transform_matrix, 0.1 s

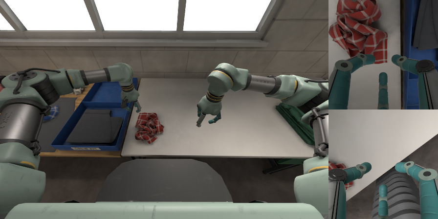R 421 -193 1025, 0 0 -100, -95 -30 0, 52, tips 0 -34 147, 30 17 146, -29 17 147. L 544 181 973, 0 0 -100, -38 92 0, 37, tips 0 27 147, 23 -13 146, -23 -14 147. Base. Head 0 49. Camera 105 0 1467, 66 0 -75, 0 -100 0
right matrix: 0.301 -0.954 0.000 0.421 -0.954 -0.301 0.001 -0.193 -0.001 0.000 -1.000 1.025; gripper: 0.052; thumb: 0.000 -0.034 0.147; index: 0.030 0.017 0.146; middle: -0.029 0.017 0.147
left matrix: -0.924 -0.381 -0.003 0.544 -0.381 0.924 0.001 0.181 0.002 0.002 -1.000 0.973; gripper: 0.037; thumb: 0.000 0.027 0.147; index: 0.023 -0.013 0.146; middle: -0.023 -0.014 0.147
base: 0.000 0.000 0.000
head: 0.000 0.850

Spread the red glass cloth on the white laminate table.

right matrix: 0.293 -0.956 -0.001 0.420 -0.956 -0.293 0.001 -0.194 -0.001 0.001 -1.000 1.028; middle: -0.030 0.017 0.147
left matrix: -0.835 -0.551 -0.004 0.559 -0.551 0.835 0.000 0.176 0.003 0.002 -1.000 0.963; gripper: 0.038; index: 0.024 -0.013 0.147; middle: -0.024 -0.014 0.147
